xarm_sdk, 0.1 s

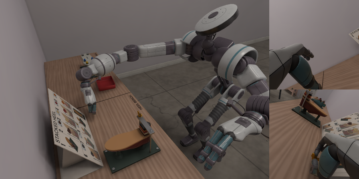R 964 -140 33, 5 1 -100, 18 98 2, 2, tips 24 41 133, 27 73 135, 9 54 84. L 744 561 280, 61 10 -78, -78 -11 -62, 119, tips 21 14 152, 30 -130 154, 6 -130 154. Base. Camera 1097 731 761, -38 -74 -56, -88 47 -3
right.set_servo_cartesian([963.8, -140.1, 33.2, 179.0, 3.0, 169.7])
right.set_gripper_position(11)
right.move_thumb(24.4, 41.3, 132.5)
right.move_index(27.2, 72.6, 135.2)
right.move_middle(8.9, 53.9, 84.1)
left.set_servo_cartesian([743.6, 561.4, 280.1, -141.6, 0.3, -81.5])
left.set_gripper_position(850)
left.move_thumb(21.4, 13.5, 151.9)
left.move_index(29.9, -129.6, 153.6)
left.move_middle(5.8, -130.2, 154.5)
base.move(0.0, 0.0, 0.0)

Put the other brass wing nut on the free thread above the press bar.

right.set_servo_cartesian([952.9, -113.2, 80.2, 179.0, 3.0, 166.2])
right.set_gripper_position(0)
right.move_thumb(25.4, 47.2, 130.5)
right.move_index(28.2, 66.8, 133.0)
right.move_middle(8.9, 53.9, 81.3)
left.set_servo_cartesian([743.2, 561.6, 280.0, -141.6, 0.2, -81.5])
left.move_thumb(21.3, 13.5, 151.9)
left.move_index(29.9, -129.5, 153.6)
left.move_middle(5.8, -130.1, 154.5)
base.move(0.1, 0.1, 0.0)
